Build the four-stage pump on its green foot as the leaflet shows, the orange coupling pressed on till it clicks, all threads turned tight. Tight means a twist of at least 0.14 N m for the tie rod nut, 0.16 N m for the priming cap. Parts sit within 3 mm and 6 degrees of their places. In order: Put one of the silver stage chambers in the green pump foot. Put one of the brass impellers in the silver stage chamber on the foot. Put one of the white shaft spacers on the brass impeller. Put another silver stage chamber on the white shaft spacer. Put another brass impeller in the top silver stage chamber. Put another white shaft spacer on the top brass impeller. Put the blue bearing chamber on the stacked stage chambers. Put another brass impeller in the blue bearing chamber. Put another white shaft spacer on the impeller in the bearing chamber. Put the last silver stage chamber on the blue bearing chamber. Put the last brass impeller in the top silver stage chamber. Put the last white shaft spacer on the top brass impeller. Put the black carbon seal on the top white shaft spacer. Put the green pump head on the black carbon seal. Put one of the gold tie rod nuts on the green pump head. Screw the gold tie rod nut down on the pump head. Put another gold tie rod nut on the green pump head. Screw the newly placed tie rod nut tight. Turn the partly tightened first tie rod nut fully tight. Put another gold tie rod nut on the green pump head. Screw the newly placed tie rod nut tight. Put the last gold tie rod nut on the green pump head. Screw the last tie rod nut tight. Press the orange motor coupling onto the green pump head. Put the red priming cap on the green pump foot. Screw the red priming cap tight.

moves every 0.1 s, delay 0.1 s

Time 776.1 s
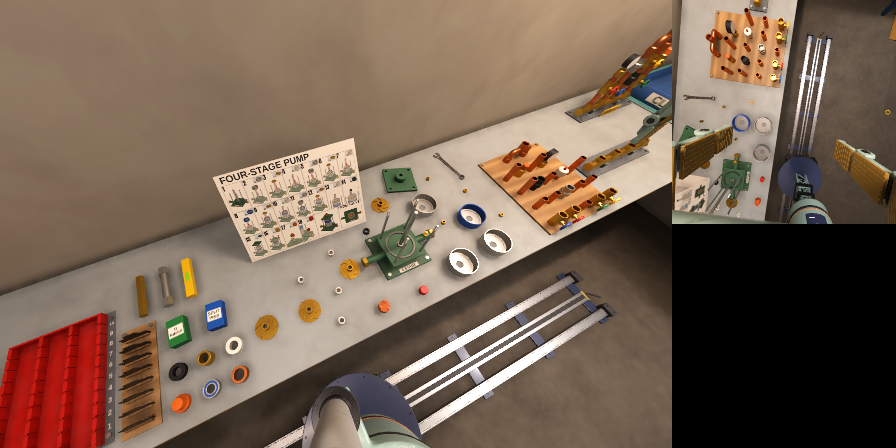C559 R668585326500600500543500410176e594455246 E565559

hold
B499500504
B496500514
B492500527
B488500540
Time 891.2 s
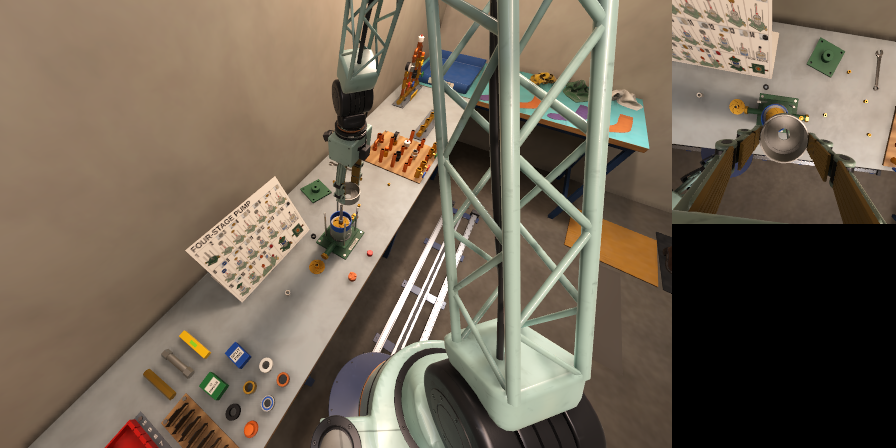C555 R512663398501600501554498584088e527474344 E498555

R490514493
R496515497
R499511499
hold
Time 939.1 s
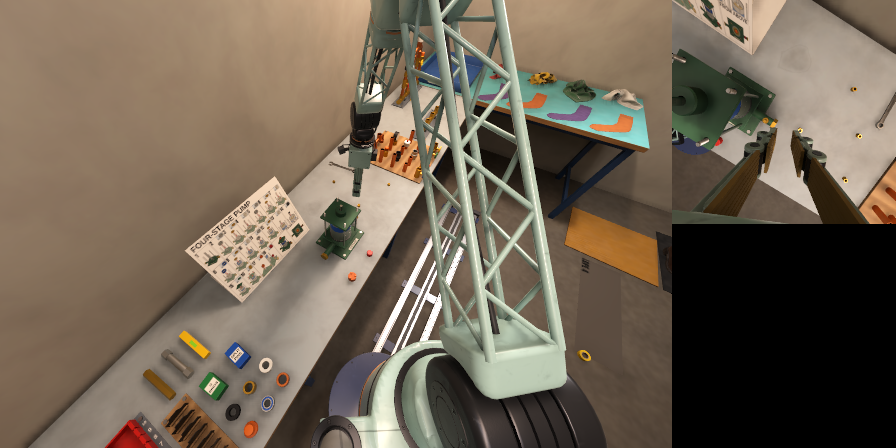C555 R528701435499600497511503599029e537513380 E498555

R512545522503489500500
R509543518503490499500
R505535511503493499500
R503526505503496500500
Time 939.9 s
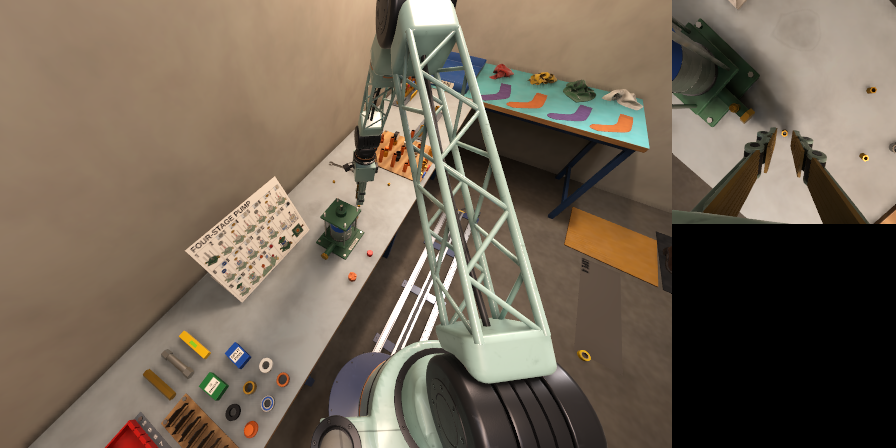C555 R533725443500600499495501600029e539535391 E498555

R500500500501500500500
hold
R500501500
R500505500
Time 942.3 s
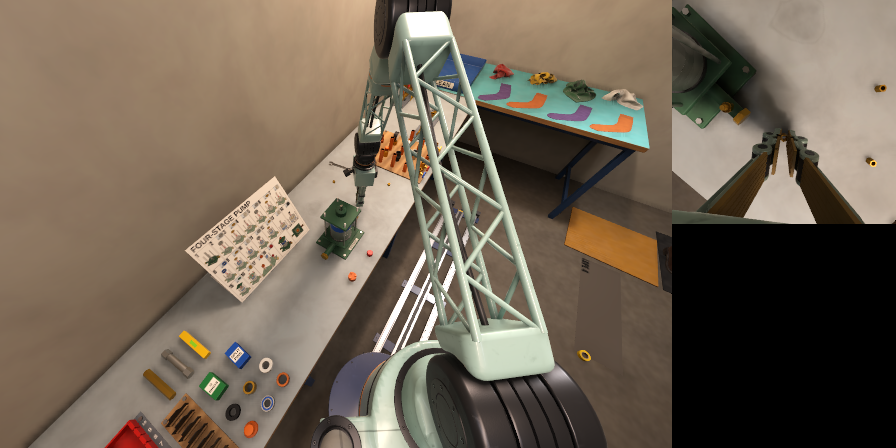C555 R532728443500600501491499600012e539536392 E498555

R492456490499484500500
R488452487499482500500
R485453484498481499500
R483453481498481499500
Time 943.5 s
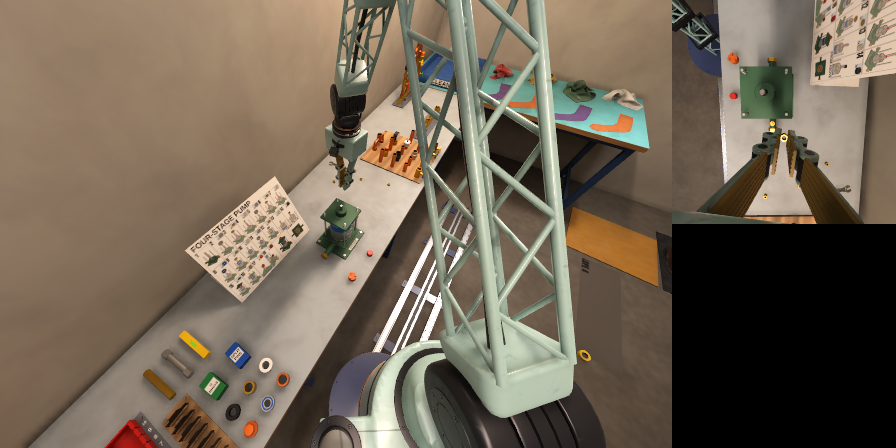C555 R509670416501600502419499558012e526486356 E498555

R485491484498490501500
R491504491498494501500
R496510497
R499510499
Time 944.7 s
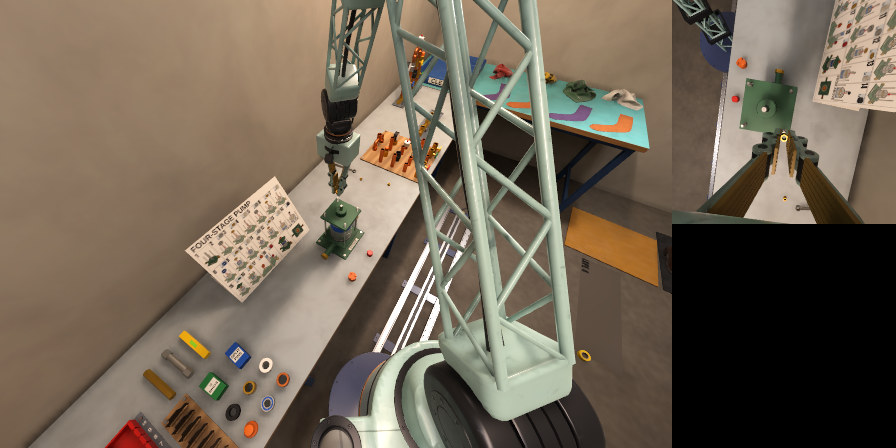C555 R506677412500600500414500552012e522489358 E498555

R500516500
R500511500
R500508500
R500508500
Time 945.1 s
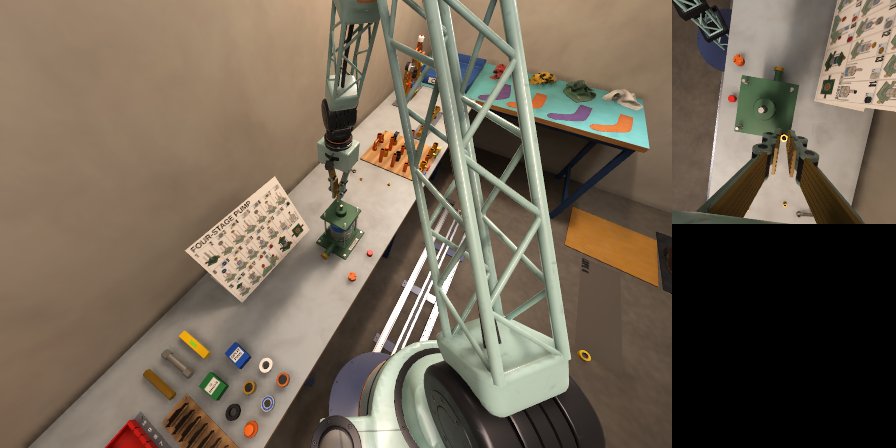C555 R506683412500600500414500552012e521493361 E498555

R499509500
R500508500500502500500
R500504500500516500500
R499501500500532500500
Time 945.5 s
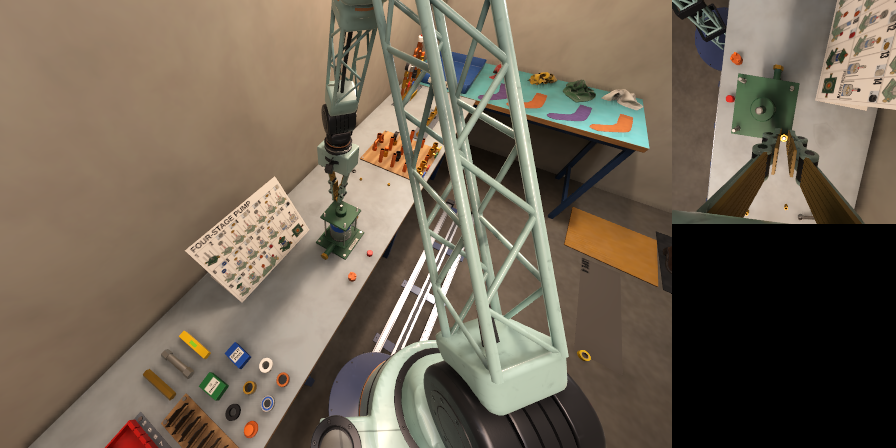C555 R506686412500600500420500560012e521495363 E498555

R499501500500539500500
R499501500500540500500
R499501500500540500500
R499501500500529500500
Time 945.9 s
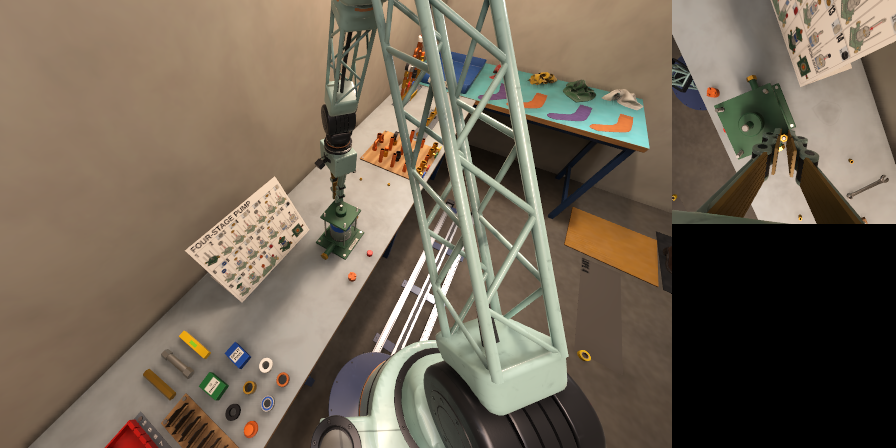C555 R506686412500600500468500595012e520495363 E498555

R499501500500512501500
hold
hold
R499501500500500500510
hold
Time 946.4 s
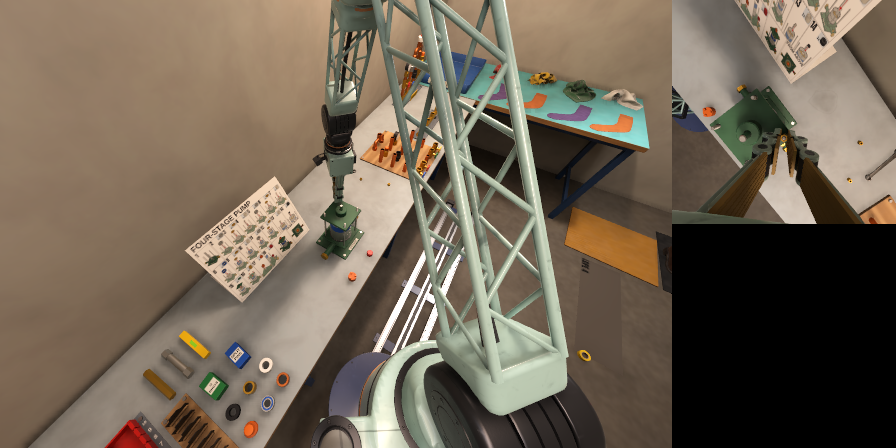C555 R506686412500600500479500598013e520495363 E498555

hold
hold
R498499500
R490500498
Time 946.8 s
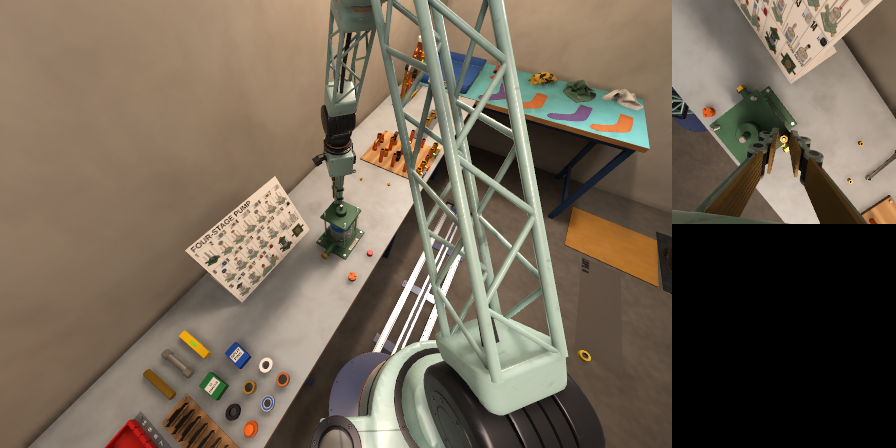C555 R505686412500600500479500598022e520495363 E498555

R484501495
R489502492
R502501493
R522500499
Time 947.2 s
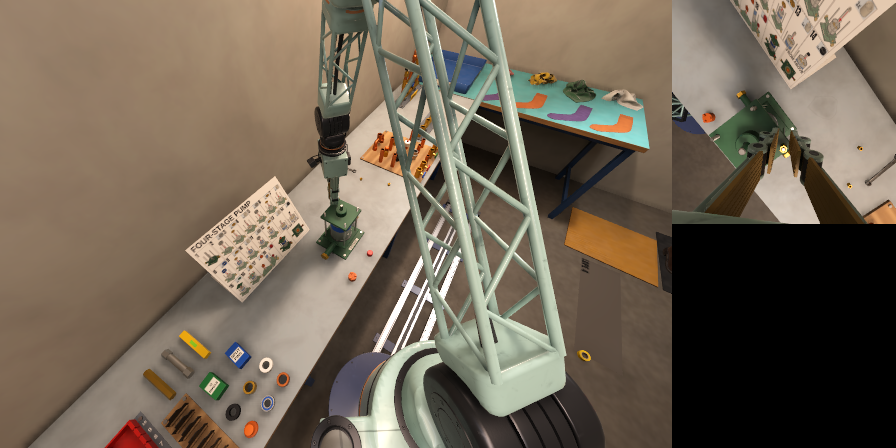C555 R501687410501600500479500598022e517495362 E498555

R535500506
R527499511
R503499513
R477500506
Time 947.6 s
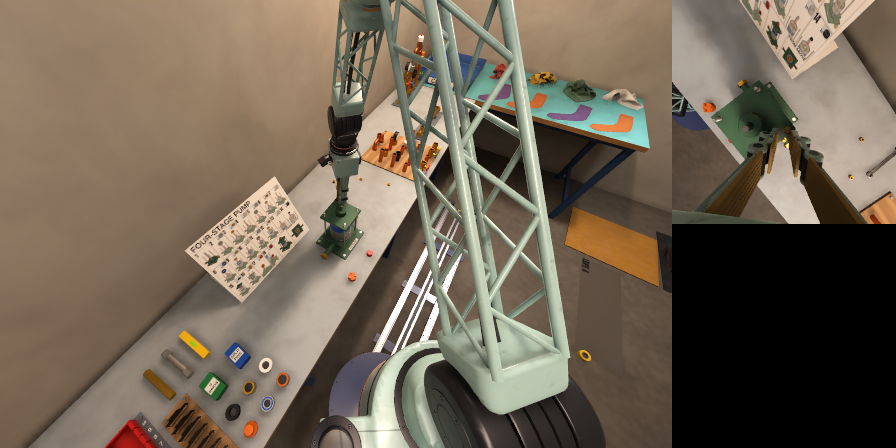C555 R510686414499600500479499598022e523495364 E498555

R466500495
R476500490
R497501487
R523500493
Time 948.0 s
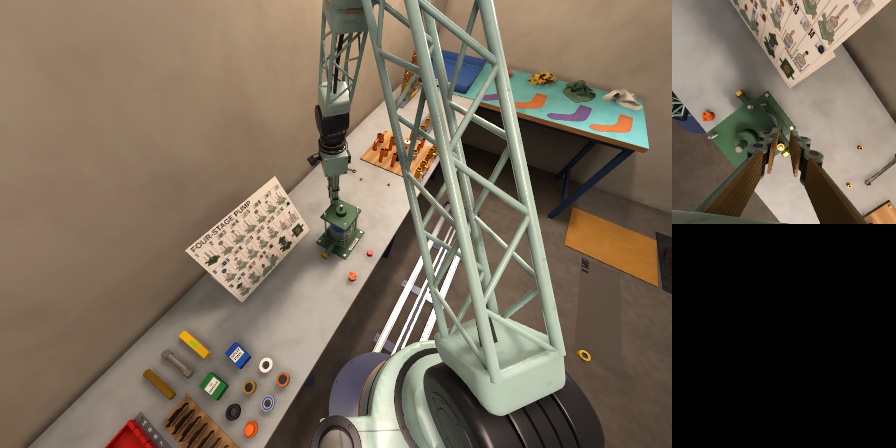C555 R501686411501600500479501598022e517495362 E498555

R534500504
R526500510
R504500512
R477500507
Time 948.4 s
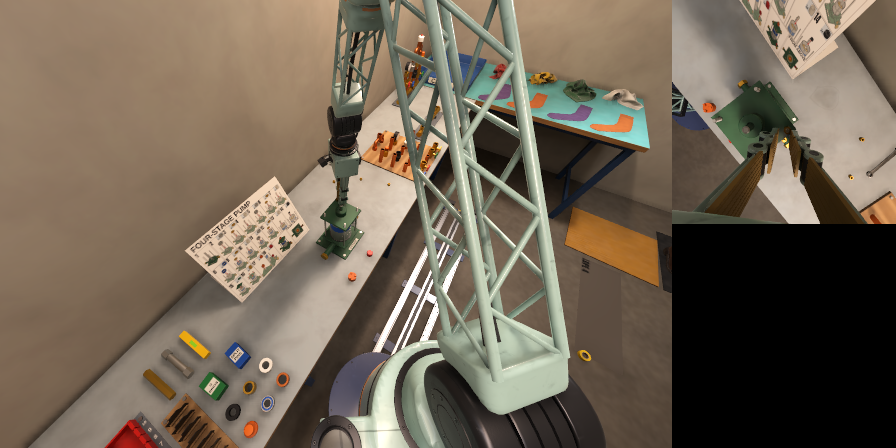C555 R510686413499600501479499598022e523495364 E498555

R466501495
R476500490
R497500487
R523500493
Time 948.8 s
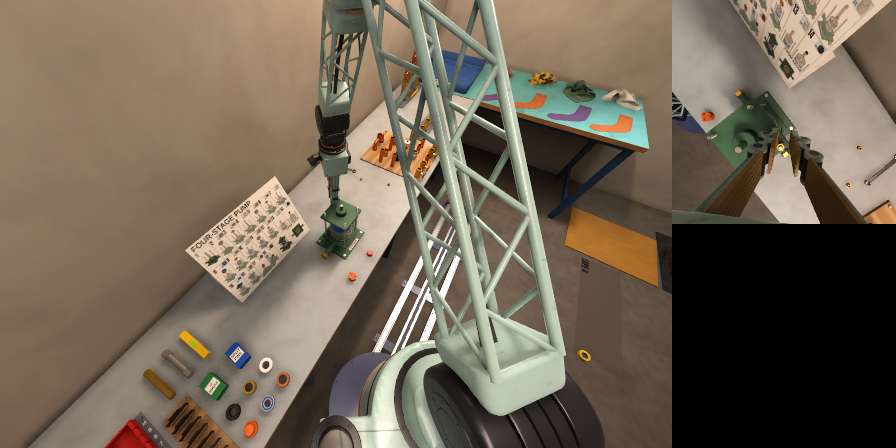C555 R501686410501600500479501598022e517495362 E498555

R534500504
R526500506
R506500505
R488500502
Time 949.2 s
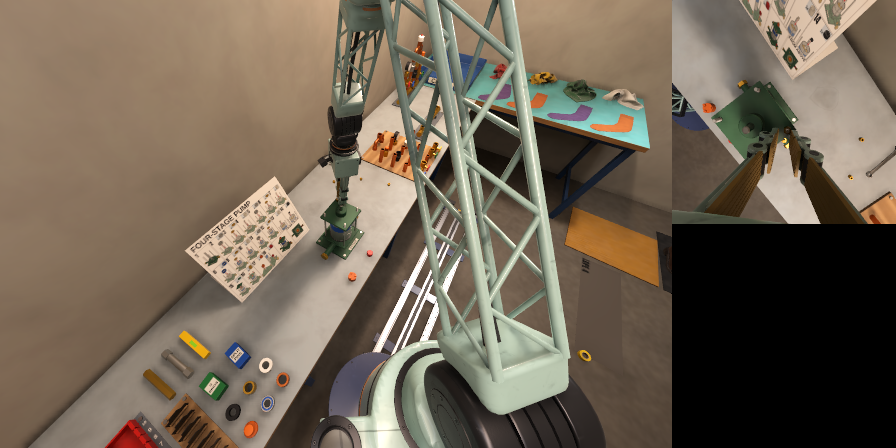C555 R510686412499600500478499598022e524495364 E498555

R484501498
R490500498
hold
hold
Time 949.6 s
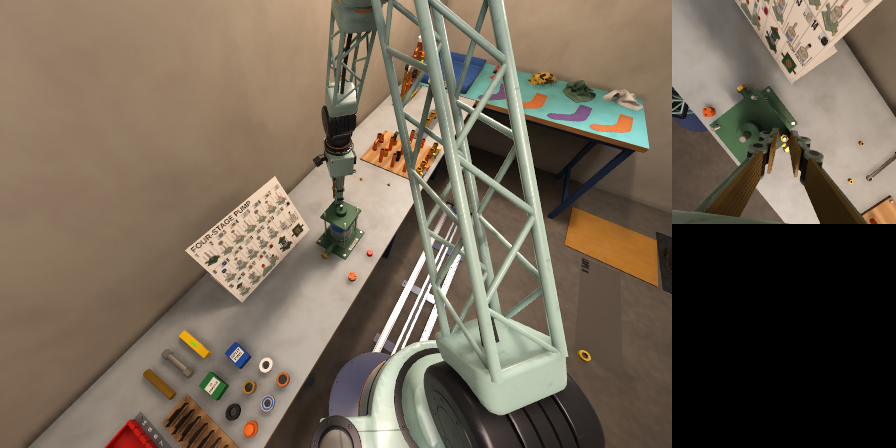C555 R505686412500600500479500598022e520495363 E498555

hold
R492500498
R485500496
R488500493
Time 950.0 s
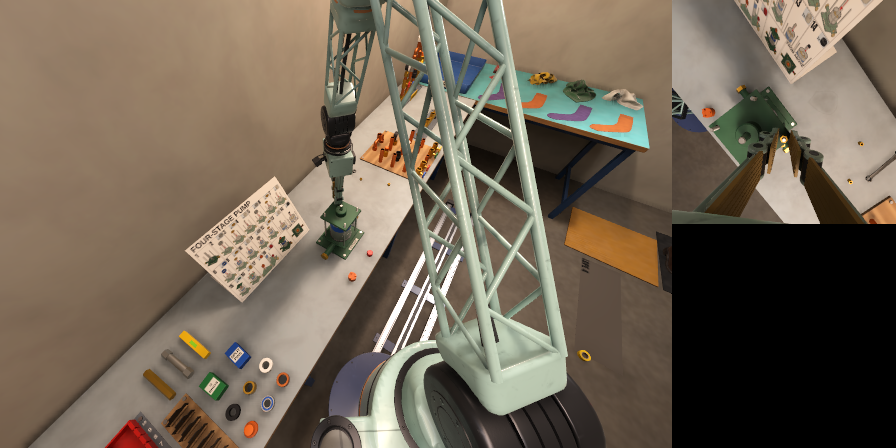C555 R503687411500600500479500598022e518495362 E498555

R500500493
R519499498
R531500504
R525500509
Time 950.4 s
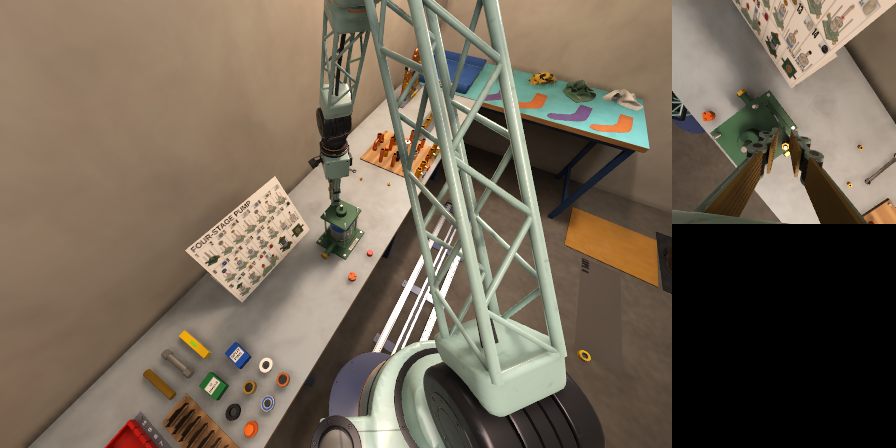C555 R506686411500600501478499598023e522494363 E498555

R505500512
R482500508
R470500498
R477500495
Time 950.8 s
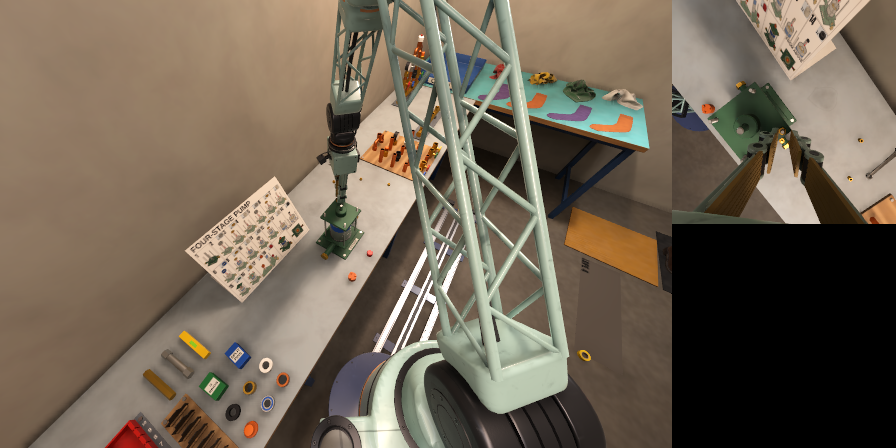C555 R505686413500600499478501598023e519496364 E498555

R493500495
R510500497
R515500501
R510500503
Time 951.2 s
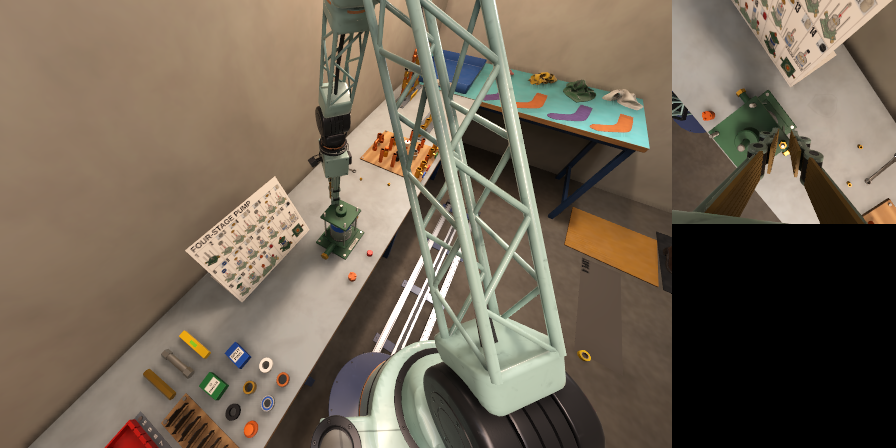C555 R504686411500600500479500598022e519495363 E498555

hold
hold
hold
R500494500
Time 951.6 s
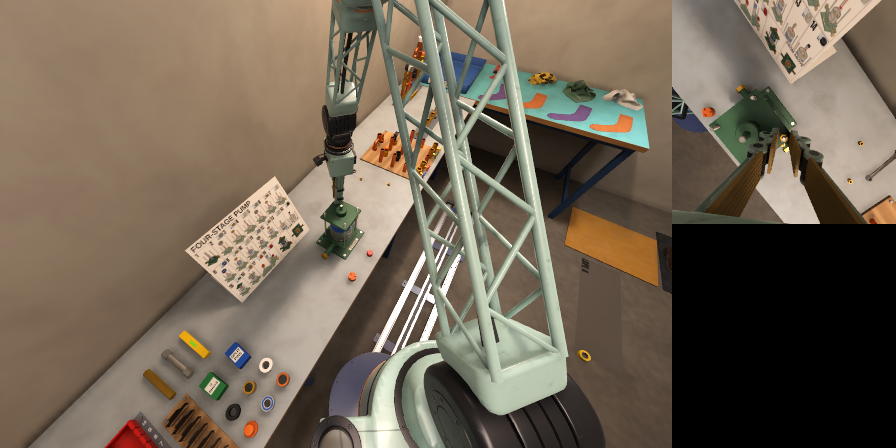C555 R506686412500600500479500598022e520495363 E498555

R500486501
R499480506500499500500
R499480513500497500507
R498489528499494500500
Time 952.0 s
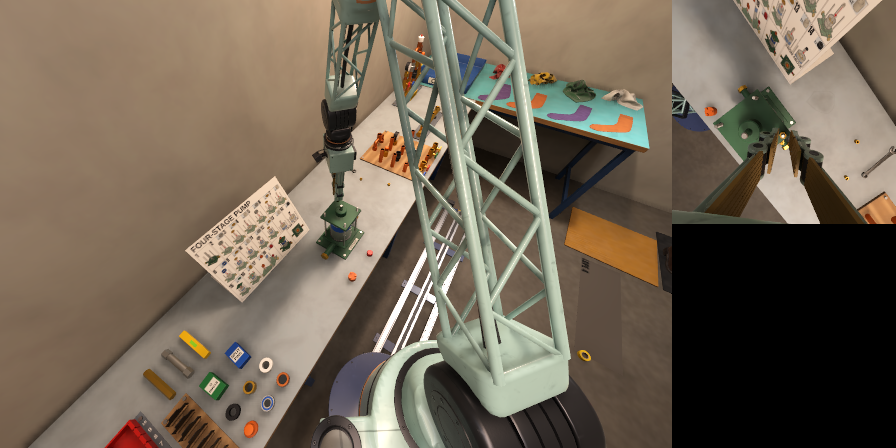C555 R505680414500600500477500597022e522491360 E498555

R498500541499492500500
R497512550500491500500
R497518551501491500500
R497522551501491500500
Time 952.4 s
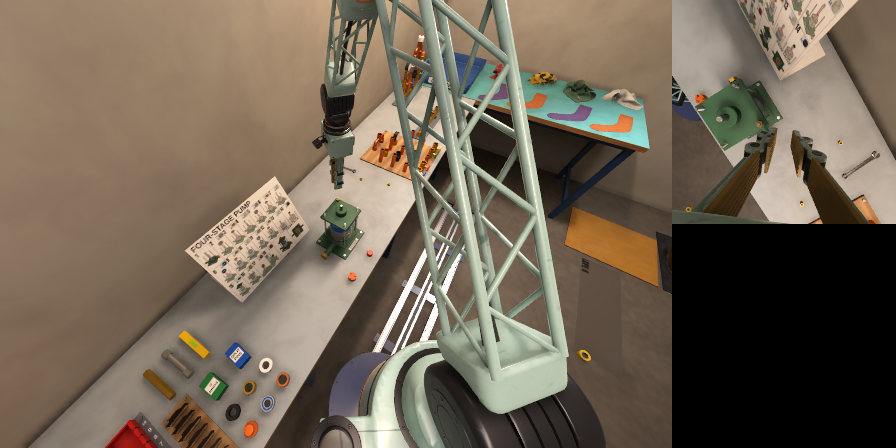C555 R504681432500600499466501594029e522502369 E498555

R497525550502491500500
R496528549502491501500
R496528548503491501500
R497531547503491501500
